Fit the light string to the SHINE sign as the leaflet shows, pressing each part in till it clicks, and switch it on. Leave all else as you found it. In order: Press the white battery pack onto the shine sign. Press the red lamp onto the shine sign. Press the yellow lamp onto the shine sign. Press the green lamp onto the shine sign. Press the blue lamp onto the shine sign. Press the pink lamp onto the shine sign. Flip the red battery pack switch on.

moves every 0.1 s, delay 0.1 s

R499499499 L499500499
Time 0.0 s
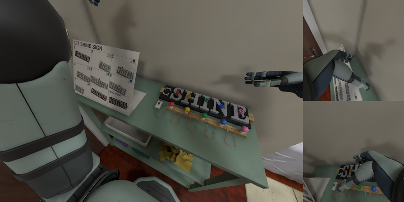C546 R573539313415530542550525583081t513490603i518589604m503590605r489590602e612540205 L463494363548563561587477456081t513510603i518411604m503411605r489410602e466501274

B499496497
B497486490
L500499498 B494472480
B490459470
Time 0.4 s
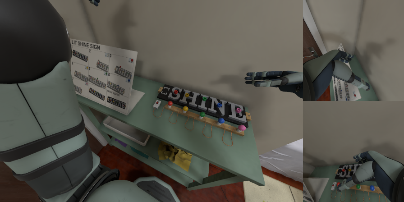C547 R573539313415531542550525583081t513490603i518589604m503590605r489590602e613539205 L463494363548563561587476456081t513510603i518411604m503411605r489410602e466501273

B488449462
B486444458
B486442457
B486444459
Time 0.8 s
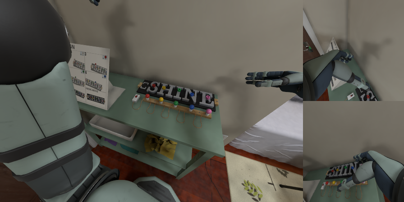C546 R573539313414530542550526583081t513490603i518589604m503590605r489590602e610540209 L463493362547563561587477456081t513510603i518411604m503411605r489410602e462501275

B488451464
B490461470
B493472479
B497487490
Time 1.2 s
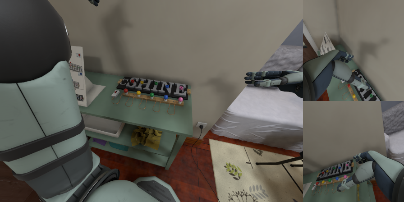C546 R572539313414530542550525583081t513490603i518589604m503590605r489590602e611539206 L462493363547563561587478456081t513510603i518411604m503411605r489410602e464502275

hold
hold
hold
hold
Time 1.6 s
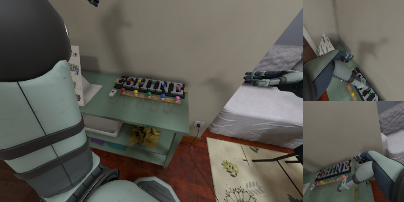C546 R573539313415531542550526583081t513490603i518589604m503590605r489590602e613539204 L462494363548563561587476456081t513510603i518411604m503411605r489410602e466501274

hold
hold
hold
hold
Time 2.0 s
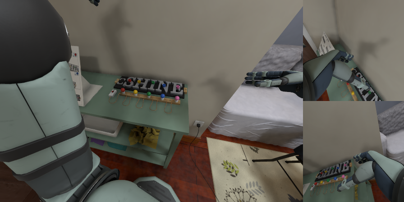C546 R573539313415530542550525583081t513490603i518589604m503590605r489590602e612540205 L463494363547563561587477456081t513510603i518411604m503411605r489410602e466501274

hold
hold
R499498499 L499498499
R499494499e500494501 L499494499e500495501
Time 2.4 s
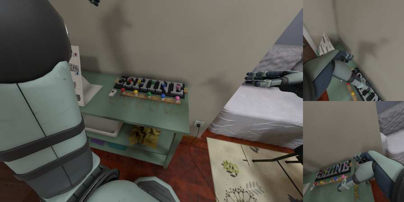C546 R573539313415530542550525583081t513490603i518589604m503590605r489590602e612540205 L463494363547563561587477456081t513510603i518411604m503411605r489410602e466501274

R499487499e500487501 L498488499e501488501
R499480499e500481501 L498480499e500481501
R499474499e499477501 L499474499e494478503
R498472499e499475502 L499473499e492477503
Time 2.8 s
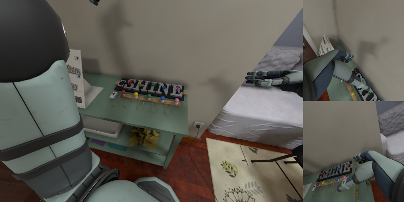C546 R573538313415530542550525583081t513490603i518589604m503590605r489590602e612541205 L463493363547563561587477456081t513510603i518411604m503411605r489410602e465503274

R498475499e499477501 L498476499e496478502
R499477500e500478501 L498477500e497479502
R499478500e500478501 L499478499e499479502
R499478499e500478501 L499478499e501479501
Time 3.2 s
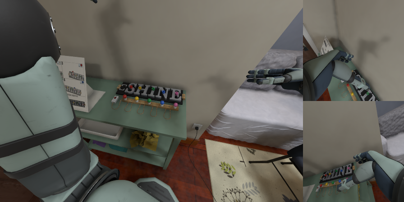C546 R573537313415530542550525583081t513490603i518589604m503590605r489590602e612539205 L463492363547563561587477456081t513510603i518411604m503411605r489410602e462501275

R499479499e500479500 L499479499e503479500
R499479499e500479501 L499479499e501479501
R499478499e500479501 L499478499e500479502
R498478499e500479501 L499479499e501479502
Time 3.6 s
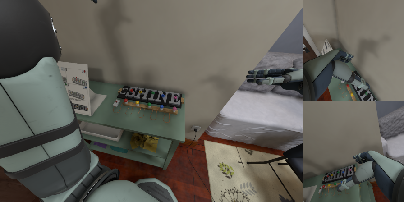C546 R573537313415530542550525583081t513490603i518589604m503590605r489590602e612539205 L463492363547563561587477456081t513510603i518411604m503411605r489410602e463501275

R498480499e501480501 L498481499e504479500
R499485499e501482500 L499486499e512481498
L499492499e510488498
hold
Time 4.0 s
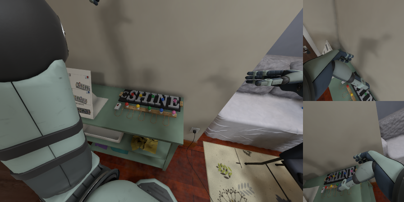C546 R573539313415530542550525583081t513490603i518589604m503590605r489590602e612540205 L463494363548563561587477456081t513510603i518411604m503411605r489410602e465502274

hold
R498498500
hold
hold
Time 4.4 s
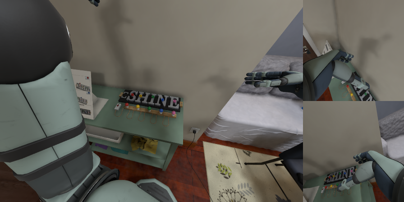C546 R573539313415530542550525583081t513490603i518589604m503590605r489590602e612540205 L463494363547563561587477456081t513510603i518411604m503411605r489410602e466501274

hold
Li501500500r500513501
Li502500500m501500500r500537494
Lm502500500r502553471
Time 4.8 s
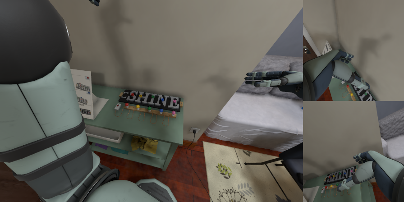C546 R573539313415530542550525583081t513490603i518589604m503590605r489590602e612540205 L463494363547563561587477456081t513510603i519411604m504411605r489426603e466501274

Lr502540456
Lr502519464
hold
Lr500501494
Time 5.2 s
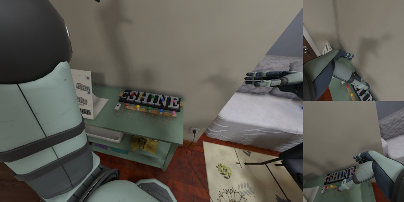C546 R573539313415530542550525583081t513490603i518589604m503590605r489590602e612540205 L463494363547563561587477456081t513510603i520411604m505411605r491467561e466501274

Lr500499496
L498502502r500499497
L497508509498501498500
L496519519496502496500e496502510
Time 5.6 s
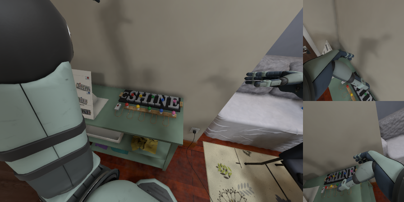C546 R573539313415530542550525583081t513490603i518589604m503590605r489590602e612540205 L463495364548564560587476456081t513511603i520411604m505411605r491466556e465502275

L494532530494503494500e496503513
L492547538492503494500e496505517
L489562541489503494500e494506522
L488577540487502494500e493508525
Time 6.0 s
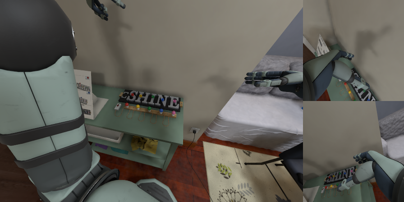C546 R573539313415530542550525583081t513490603i518589604m503590605r489590602e612539205 L460513379556566550582464456081t513511603i520411604m505411605r491466556e463503282

L488590533485502495500e493509526
L489601522483501498500e493510526
L490604509481501500500e493511525
L492602495480502502500e492512524
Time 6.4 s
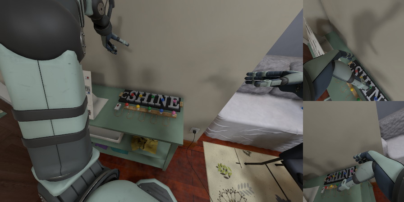C546 R573539313415530542550525583081t513490603i518589604m503590605r489590602e612539204 L457548388560572534579451463081t513511603i520411604m505411605r491466556e461506289

L493594484481504504500e493512521
L495579477483504505500e495510517
L497561475486504504500e496509514
L498542479489503503500e497507511
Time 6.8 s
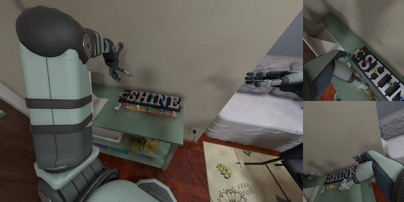C546 R573539313415530542550525583081t513490603i518589604m503590605r489590602e612539204 L455588380557581509580447473081t513511603i520411604m505411605r491466556e457511299

L498523486494502502500e499505507
L499508494e500502504
hold
hold
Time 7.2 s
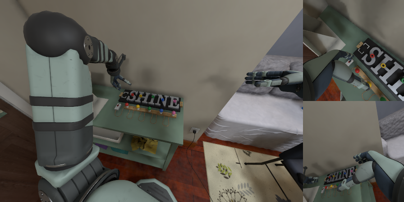C546 R573539313415530542550525583081t513490603i518589604m503590605r489590602e612540205 L454594377556583503581447474081t513511603i520411604m505411605r491466556e457512300

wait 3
L499499498
hold
hold
L499499498500500501500i500502501
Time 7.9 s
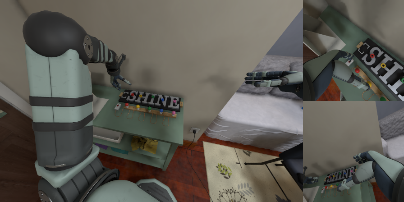C546 R573539313415530542550525583081t513490603i518589604m503590605r489590602e612540204 L454594376556583504581447474081t513511603i520411604m505411605r491466556e457512300

L497502496500500503500t500497501i500506501m500504500
L494505492501499507500t500493501i500510501m500507500
L491508487503499510500t500490501i500511500m500510500
L489510484504498513500t500489500i500510500m500511500
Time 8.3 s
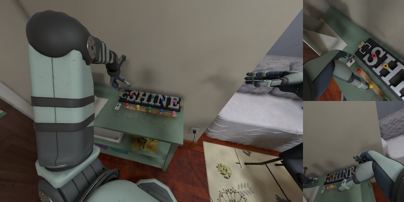C546 R573539313415530542550525583081t513490603i518589604m503590605r489590602e613540204 L453596374550586505584452475076t513506604i520420606m505416605r491466556e462511298

L487512481504498516500t500489500i500510500m500511500
L486515480504498517500t500489500i500505500m500511500
L485518480505498517500t500494500i500504500m500505500
L485522480505497517500t500495500i500504500m500505500
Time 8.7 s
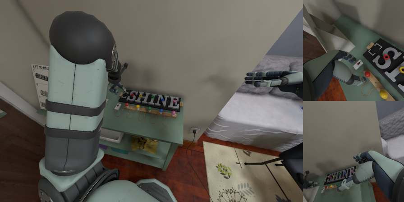C546 R573539313415530542550525583081t513490603i518589604m503590605r489590602e612540205 L448601368533594510592470475053t513494605i520430605m505428605r491466556e471512295

L486525481504498516500t500496500i500502500m500502500
L488526484503498514500t501484498i500508499m500508498r500500498e522517507
L491522488503499510500t500499500i500501500m500502500r501500500e510512509
L494517492502499506500t500502500r500500501e501507509
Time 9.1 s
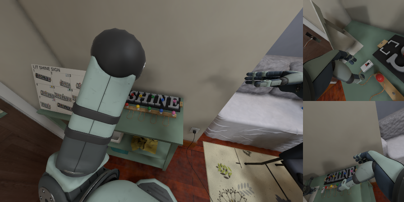C546 R573539313415530542550525583081t513490603i518589604m503590605r489590602e612540205 L441611361511598517597493476040t513486604i520434605m505433605r491466555e483517295

L496510495501499503500r500500501e497503507
L498505497e496501505
L499501499500500501500e497500503
hold
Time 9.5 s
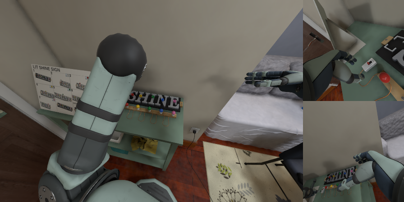C546 R573539313415530542550525583081t513490603i518589604m503590605r489590602e612540205 L440616359505598519597500478041t513488604i520434605m505434605r492466556e483519298

hold
L499500499
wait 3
L499500499
hold
hold
L497507507
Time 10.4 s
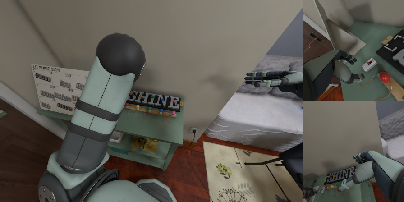C546 R573539313415530542550525583081t513490603i518589604m503590605r489590602e612540205 L440616359504598519597500477042t513488604i520434605m505434605r492466556e482519298

L496514514501499499500t500499500i500501500m500501500
L495523520
L495527521500499499500t500498500i500502500m500502500
L496526514t500496500
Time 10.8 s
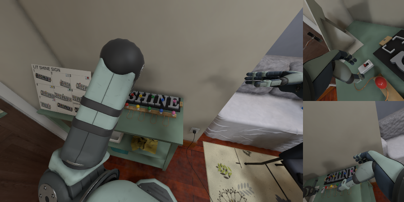C546 R573539313415530542550525583081t513490603i518589604m503590605r489590602e612540205 L439622364504598519598500478041t513487604i520434605m505434605r492466556e481523304

L498520505501499500500t500487498i500506499m500506499r500500498
L499511500t500499500i500501500m500501500r500500499
Lr500500501
Lr500500501
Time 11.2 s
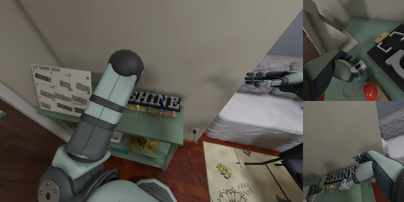C546 R573539313415530542550525583081t513490603i518589604m503590605r489590602e612540204 L438630368504598520598500480029t513479604i520438605m505438605r492466554e480530310

Lt500500501i500502500m500502500
Lt500496500i500505500m500505500
Lt500495500i500505500
Lt500495500i500505500m500505500
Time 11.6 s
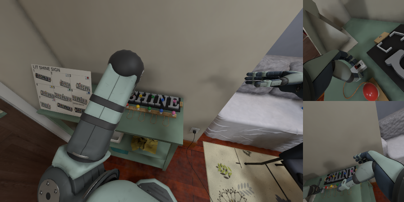C546 R573539313415530542550525583081t513490603i518589604m503590605r489590602e612540204 L438630368504598520598500480032t513483605i520439605m505439605r492466556e480530311

Lt500496500i500505500m500505500
Lt500498500i500506500m500505500
Lt500494499i500503499m500502499
Lt501481494i499508497m500507496r500500498
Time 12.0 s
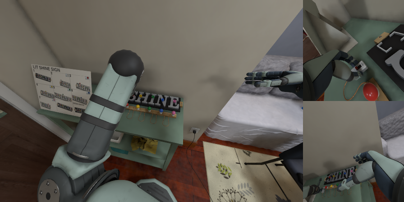C546 R573539313415530542550525583081t513490603i518589604m503590605r489590602e612540205 L438630368504598520598500480024t513480605i520444606m505444606r492466556e480530311

Lt503469487i498513495m499513494
Lt504467485i498515494m499515493r500500497
Lt503475489i499512496m499514494
L499497500t503475489r500500498
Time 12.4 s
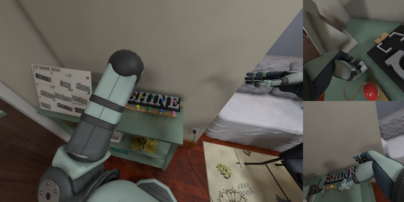C546 R573539313415530542550525583081t513490603i518589604m503590605r489590602e612540205 L438630368504598520598500479015t513473603i519447604m505445604r492466553e480530311

L500492502t503474488i499513496r500500498
L502486509501500501500t503474487i498510496m500514494r500500498
L504482517502500502500
L507483529502500503500t503478489m500519492r500500498
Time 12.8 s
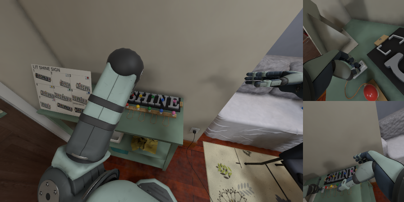C546 R573539313415530542550525583081t513490603i518589604m503590605r489590602e612540204 L439626371503598521598501480007t513468602i518457601m504441606r492466551e481528309

L509489539503500504500t502485493i500499500m500516493
L511494544504500504500t502487495i500498501m500515494r500499498
L511498543504501504500t503484493i500499500m500516493r500499498
L508500536503501504500t503481491i500502499m500518492
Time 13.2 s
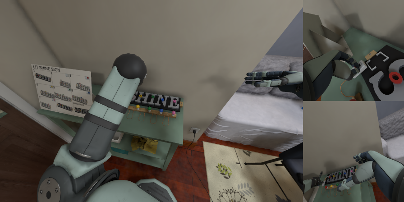C546 R573539313415530542550525583081t513490603i518589604m503590605r489590602e612540205 L442622385499597524598506480007t513468602i518456601m505441607r492466549e482534313

L506502527503500503500t503479489i500504499m500519491r500499499
L503502516
L502502508
L500502502i499502499
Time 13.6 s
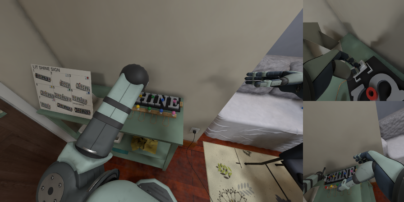C546 R573539313415530542550525583081t513490603i518589604m503590605r489590602e612540204 L445622397495596527597511480006t513468602i519458601m505441607r492464547e483542317

L500502500
L499502500
hold
L499500499
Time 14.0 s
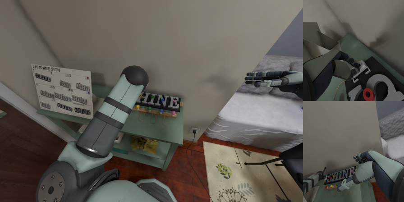C546 R573539313415530542550525583081t513490603i518589604m503590605r489590602e612540204 L445623398495596528597511480006t512467602i518458601m505440607r492464547e483544318

Lt503485493i500499500m499516493r500499499
Lt502488495i500498501m499515494
hold
hold
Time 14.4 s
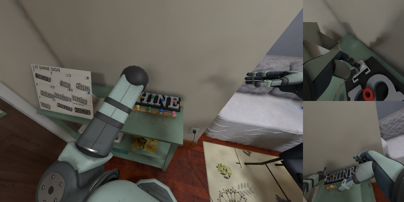C546 R573539313415530542550525583081t513490603i518589604m503590605r489590602e612540204 L445623398495596528597511480007t512467602i518456602m505441607r492463546e483544318

L500500499500500502500
L500499499499499503500
L500498499498498505500
L500497499497497506500
